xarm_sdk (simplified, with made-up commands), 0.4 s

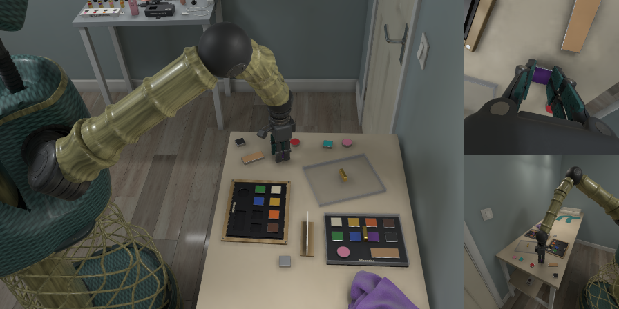R 733 -190 24, 0 0 -100, 23 97 0, 31. Base. Camera 132 -1164 1136, 29 66 -69, 88 -47 -9
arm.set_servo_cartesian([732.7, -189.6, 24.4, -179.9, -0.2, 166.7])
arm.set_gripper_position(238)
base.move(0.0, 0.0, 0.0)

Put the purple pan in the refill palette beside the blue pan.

arm.set_servo_cartesian([730.8, -190.7, 38.3, -179.9, -0.1, 166.7])
arm.set_gripper_position(202)
